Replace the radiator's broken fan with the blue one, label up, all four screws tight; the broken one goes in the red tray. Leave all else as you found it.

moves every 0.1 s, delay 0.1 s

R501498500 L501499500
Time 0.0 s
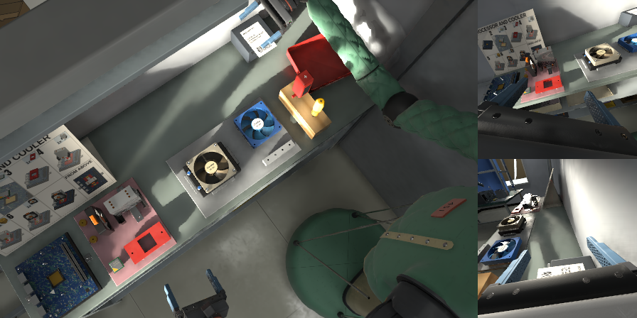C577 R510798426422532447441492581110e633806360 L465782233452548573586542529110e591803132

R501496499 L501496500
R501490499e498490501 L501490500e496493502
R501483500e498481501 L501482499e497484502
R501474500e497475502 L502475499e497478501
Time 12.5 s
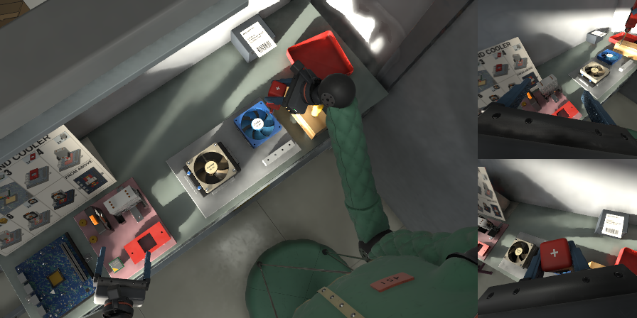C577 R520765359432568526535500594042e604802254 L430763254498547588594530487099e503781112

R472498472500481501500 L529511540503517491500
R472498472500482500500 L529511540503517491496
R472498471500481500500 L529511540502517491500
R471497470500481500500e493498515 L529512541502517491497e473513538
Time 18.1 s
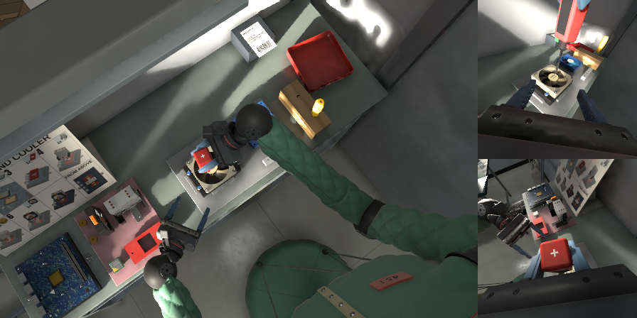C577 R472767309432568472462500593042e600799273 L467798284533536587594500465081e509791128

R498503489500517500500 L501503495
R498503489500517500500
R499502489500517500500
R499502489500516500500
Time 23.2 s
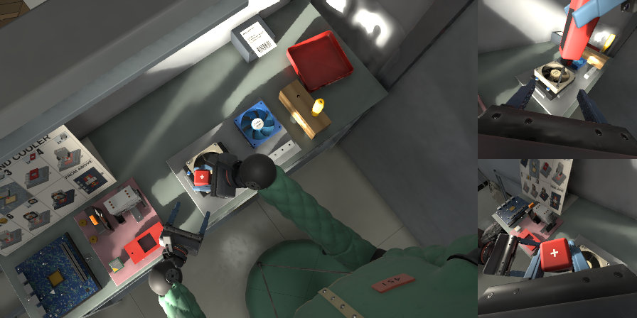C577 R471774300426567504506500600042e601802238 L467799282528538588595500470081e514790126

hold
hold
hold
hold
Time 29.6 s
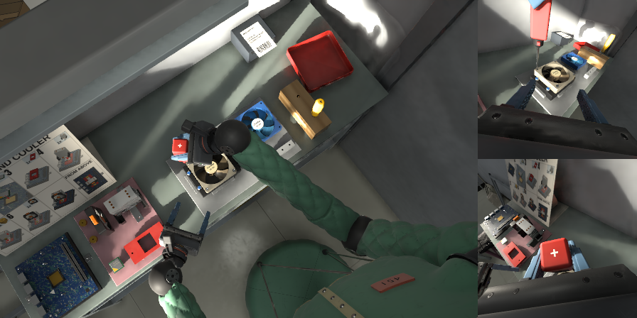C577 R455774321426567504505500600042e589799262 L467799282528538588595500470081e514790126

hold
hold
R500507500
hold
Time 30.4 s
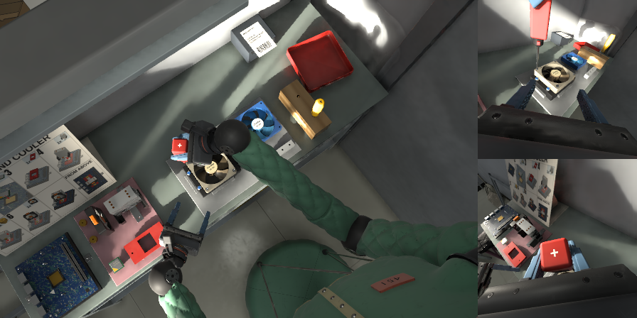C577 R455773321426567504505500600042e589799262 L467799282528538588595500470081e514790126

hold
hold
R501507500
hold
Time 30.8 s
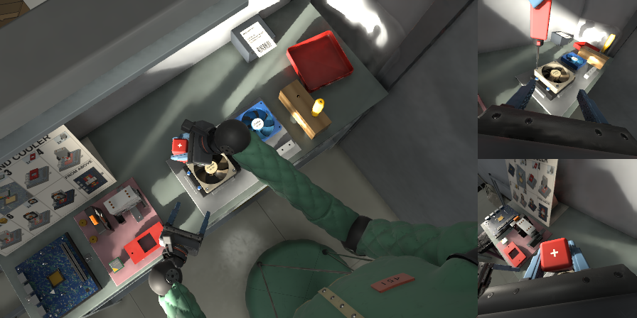C577 R455773321426567504505500600042e589799262 L467799282528538588595500470081e514790126

hold
hold
R501506500
hold
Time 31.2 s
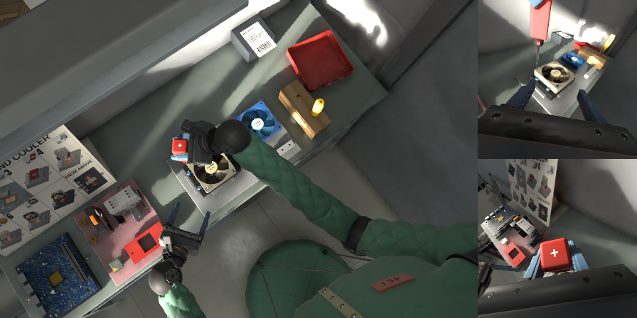C577 R455773321426567504505500600042e589799262 L467799282528538588595500470081e514790126

hold
hold
hold
hold
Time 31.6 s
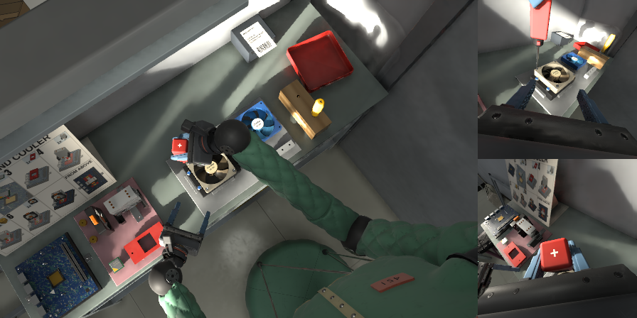C577 R455773321426567504505500600042e589799262 L467799282528538588595500470081e514790126

R501500500
R501494500
R502491500e497498506
R505490502
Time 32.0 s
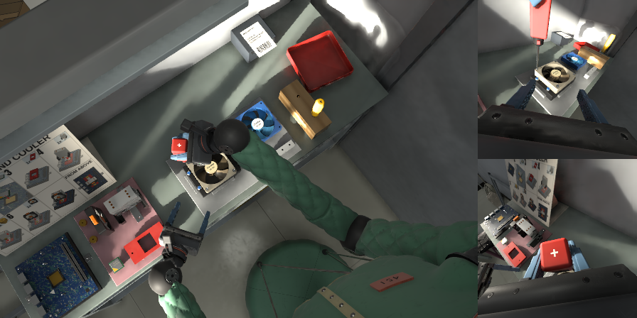C577 R455773321426567504505500600042e589799262 L467799283528538588595500470081e514790126

R514492508
R524492515e502501496
R534495523e503502491
R538498525
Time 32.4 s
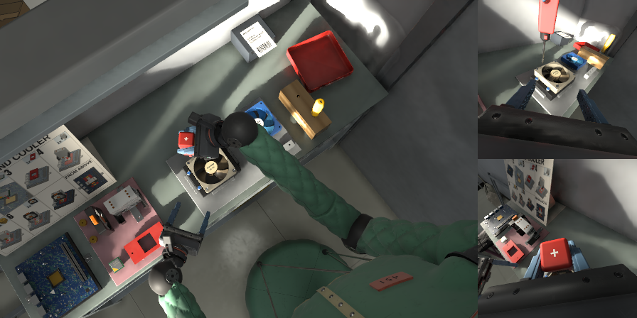C577 R462770326426567504505500600042e590799263 L467799282528538588595500470081e515790125

R536502525
R529503521
R519504513
R511503506
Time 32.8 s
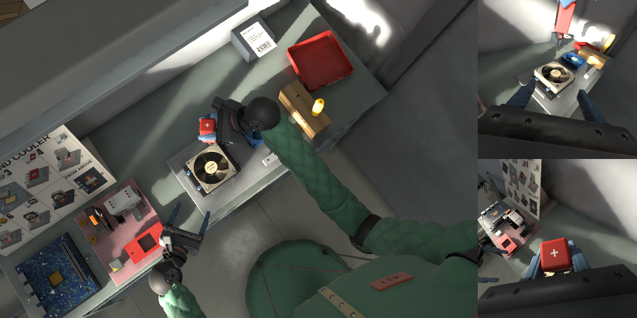C577 R475771335426567504505500600042e596800263 L467799283528538588595500470081e515790125

hold
R502499500
hold
hold
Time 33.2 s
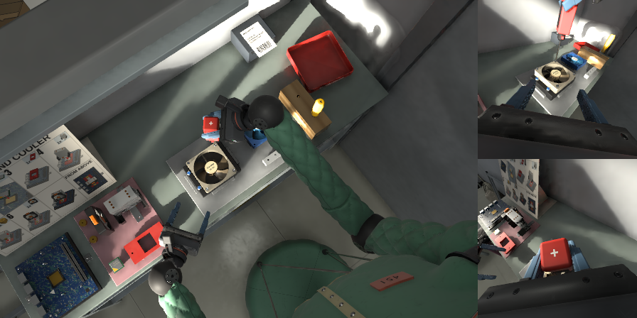C577 R476772336426567504505500600042e598800263 L467799282528538588595500470081e515790125

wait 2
R502499499
R502500499
R502501499
R502502500
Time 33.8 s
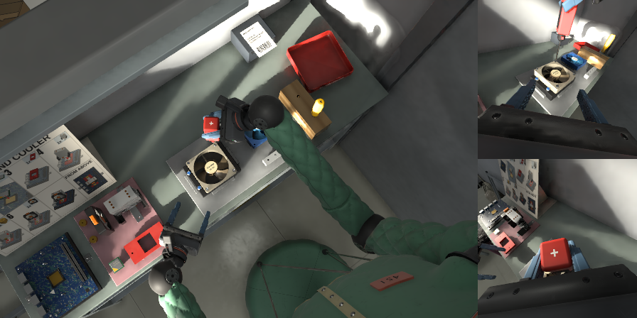C577 R476773336426567504505500600042e598800263 L467799282528538588595500470081e515790125

R502502500
R501502500
hold
hold
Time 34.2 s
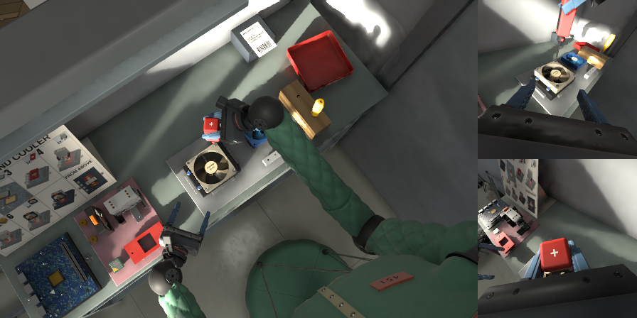C577 R476774336426567504505500600042e599800262 L467799282528538588595500470081e515790125

R502502499
R502505499
R502506500
hold
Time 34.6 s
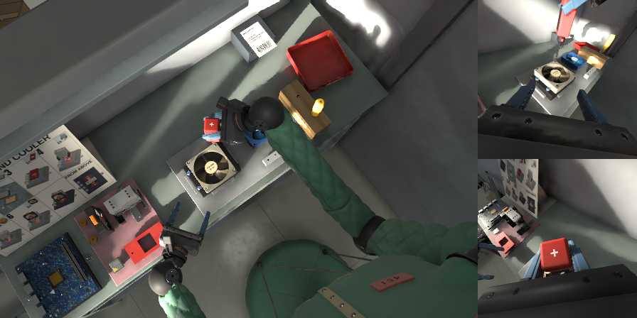C577 R477774336426567504506500600042e599800262 L467799282528538588595500470081e514790125

R501507500
R500507500
hold
hold
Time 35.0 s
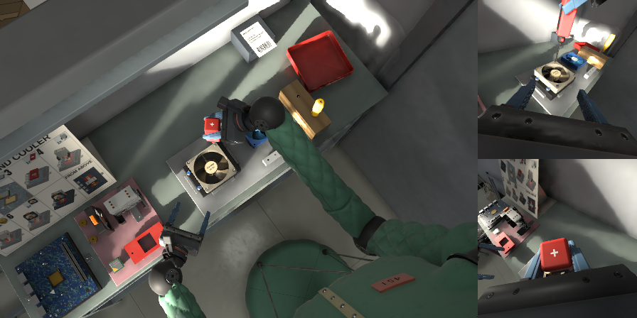C577 R477774336425567504506500600042e599800262 L467799282528538588595500470081e514790126

hold
hold
hold
hold
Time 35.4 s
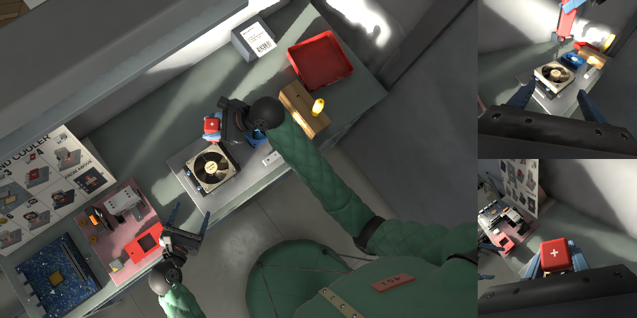C577 R477774336425567504506500600042e599800262 L467799282528538588595500470081e514790126

hold
hold
hold
R501508500
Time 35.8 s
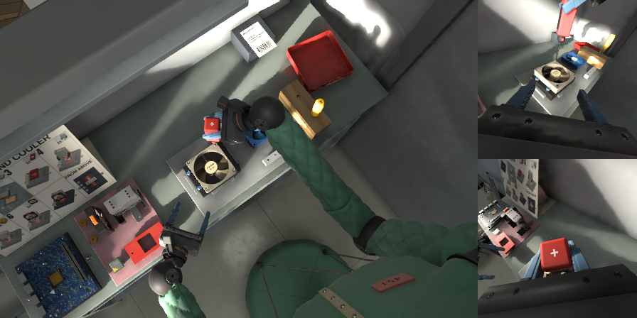C577 R477774336425566504506500600042e599800262 L467799282528538588595500470081e514790126

hold
R500508500
hold
R500508499
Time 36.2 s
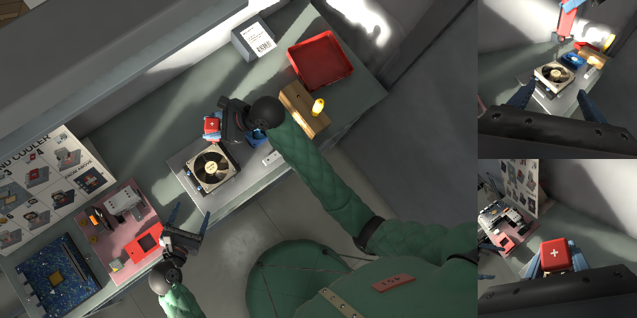C577 R477774336425566504506500600042e599800262 L467799282528538588595500470081e514790126

hold
hold
R501508500
hold
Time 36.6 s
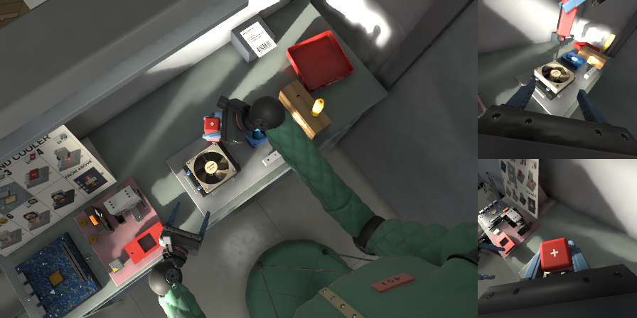C577 R477773336425566504506500600042e599800262 L467799282528538588595500470081e514790126

R500508500
hold
hold
R501507499
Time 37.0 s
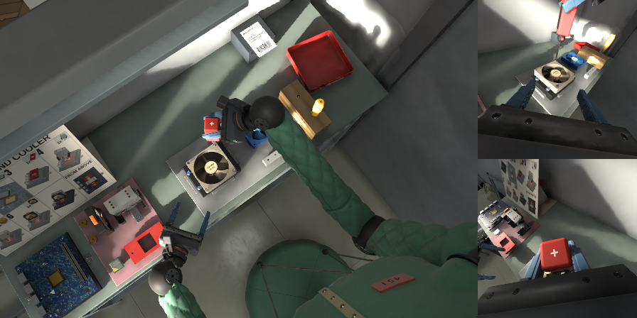C577 R477773336425566504506500600042e598800262 L467799282528538588595500470081e514790126

hold
hold
hold
hold
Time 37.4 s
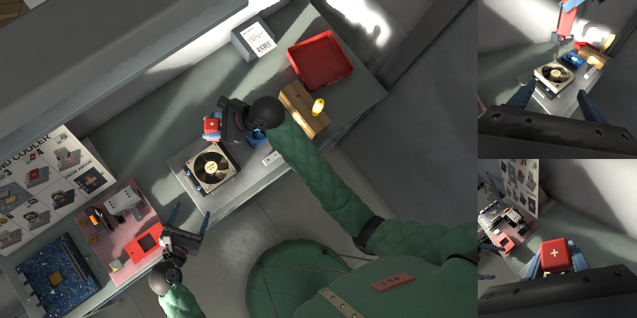C577 R477773336425566504506500600042e599800262 L467799282528538588595500470081e514790126

hold
hold
hold
hold
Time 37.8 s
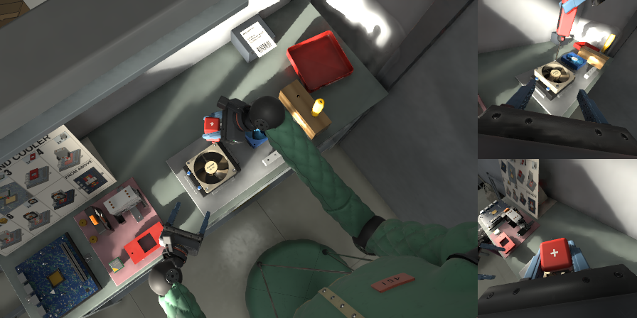C577 R477773336425566504506500600042e599800262 L467799282528538588595500470081e514790126

hold
hold
R501500500e501499504
R501494500e499499506
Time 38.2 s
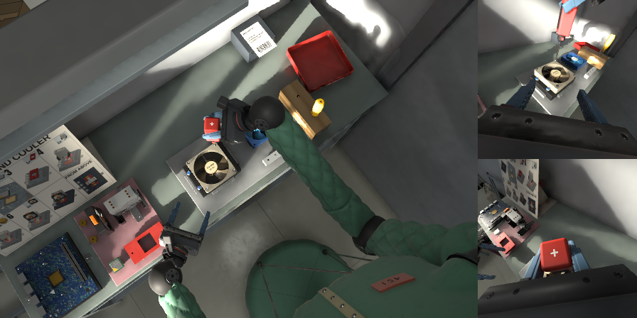C577 R477773336425566504506500600042e599800262 L467799282528538588595500470081e514790126

R501492499
R504490496
R511491486
R518493476
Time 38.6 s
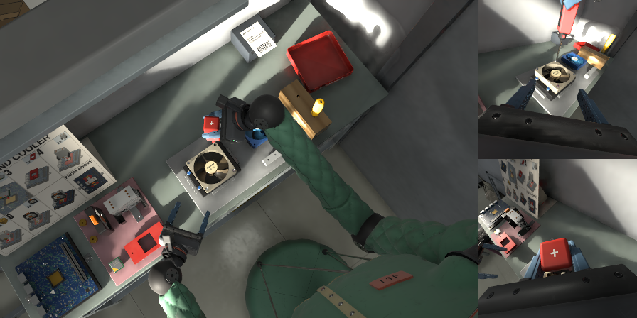C577 R477771336426567504506500600042e598800263 L467799283528538588595500470081e514790125

R525496467e521505477
R528498464e526505473
R526501466e525504473
R521504471e521503476
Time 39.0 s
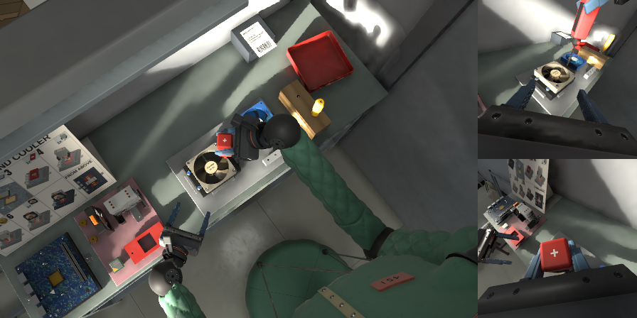C577 R487770322426567505506500600042e607802253 L467799282528538588595500470081e515789125

R513505482
R508504491
R504502497
hold
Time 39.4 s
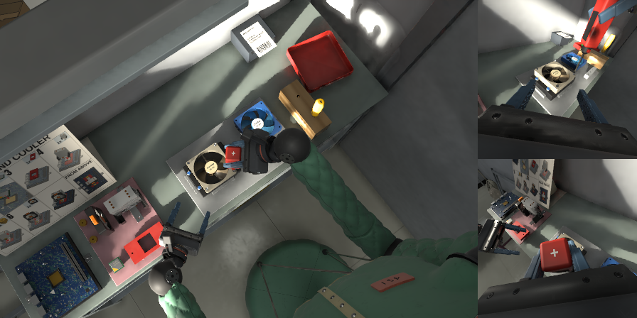C577 R492772315426567504506500600042e614803245 L467799282528538588595500470081e514790126

hold
hold
R502499499
R501500499
R501501499
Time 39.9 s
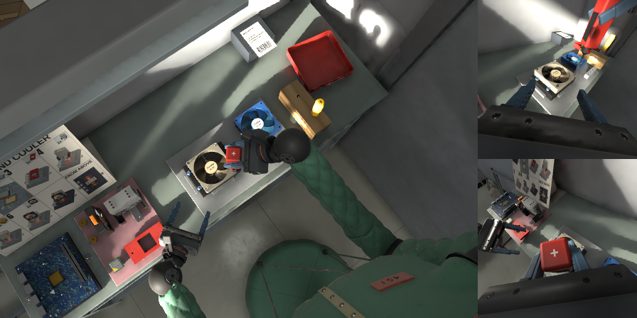C577 R492773315426567504505500600042e614803245 L467799282528538588595500470081e514790126

R501502500
R502502500
R502502500
hold
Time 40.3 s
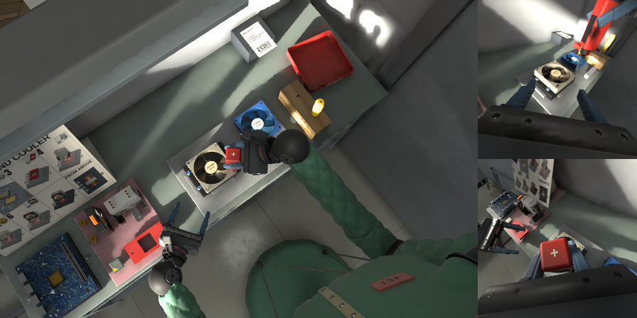C577 R491774315426567504505500600042e615803244 L467799282528538588595500470081e514790126

hold
R501503500
R501505500
R501506500
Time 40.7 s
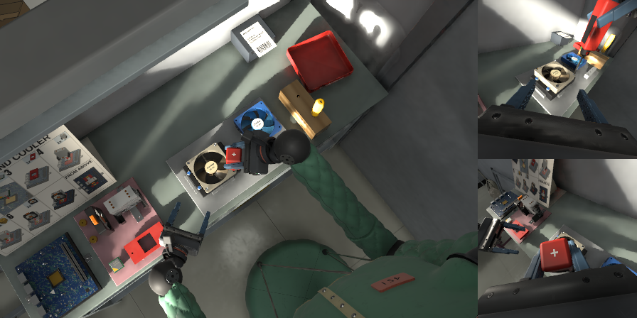C577 R492774315426567504505500600042e615803244 L467799282528538588595500470081e514790126

R501507500
hold
L501499500
hold
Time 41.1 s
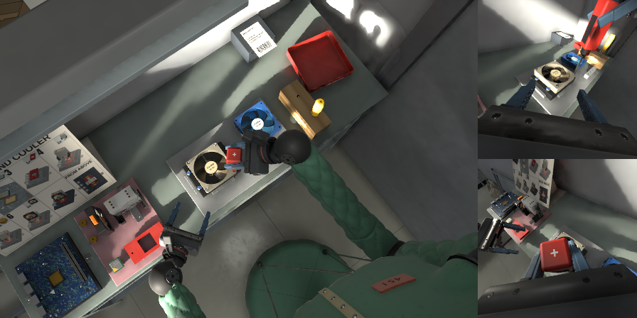C577 R492774315425567504505500600042e615803244 L467799282528538588595500470081e514790126

hold
hold
hold
hold
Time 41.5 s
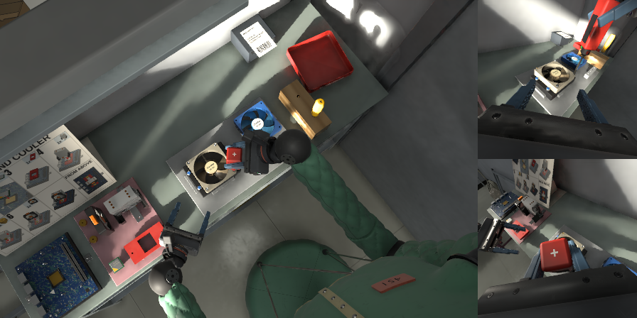C577 R492774315425567504506500600042e615803244 L467799282528538588595500470081e514790126

hold
hold
R500508500
hold
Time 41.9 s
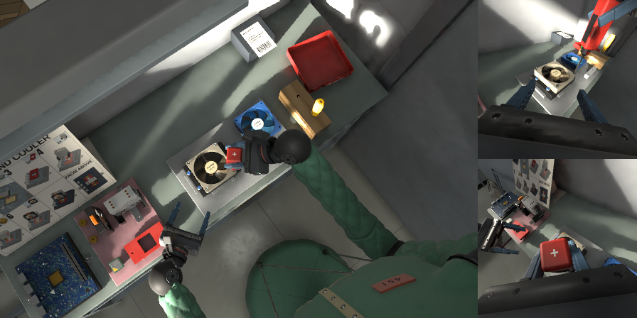C577 R492774315425566504506500600042e615803244 L467799282528538588595500470081e514790126

hold
hold
R500508499
hold
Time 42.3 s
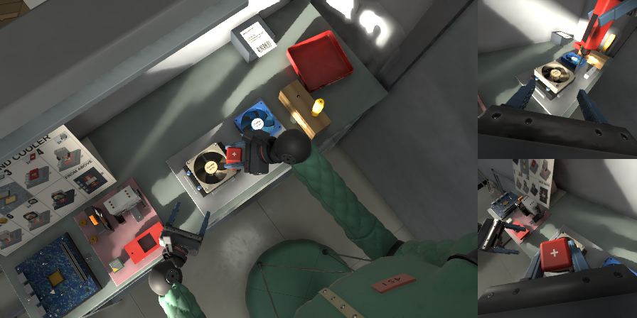C577 R492774315425567504506500600042e615803244 L467799282528538588595500470081e514790126

R500508500
hold
hold
hold
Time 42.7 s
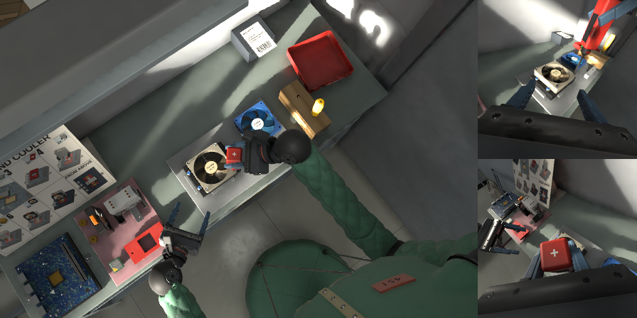C577 R492773315425567504505500600042e615803244 L467799282528538588595500470081e514790126

R500508500
hold
hold
hold
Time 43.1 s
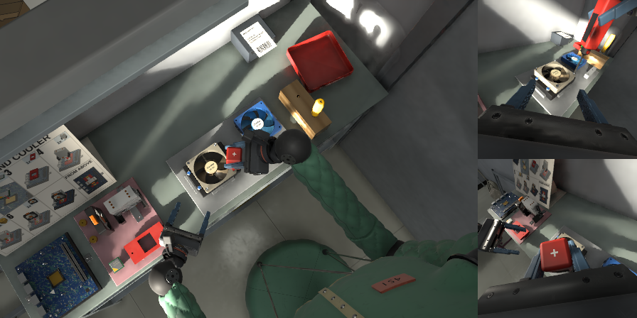C577 R492773315425566504505500600042e615803244 L467799282528538588595500470081e514790126

hold
R501507500
hold
hold
